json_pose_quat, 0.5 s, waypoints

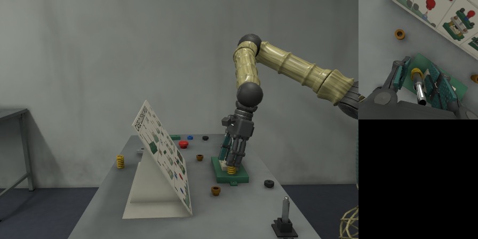R 641 -117 81, 30 6 -95, 17 -98 0, 46. Camera 946 785 439, -14 -96 -22, -99 15 -2
{"arm": {"position": [0.641, -0.117, 0.081], "rotation": [0.016, -0.984, -0.086, -0.154], "gripper": 0.046}}

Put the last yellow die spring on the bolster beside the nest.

{"arm": {"position": [0.642, -0.121, 0.186]}}
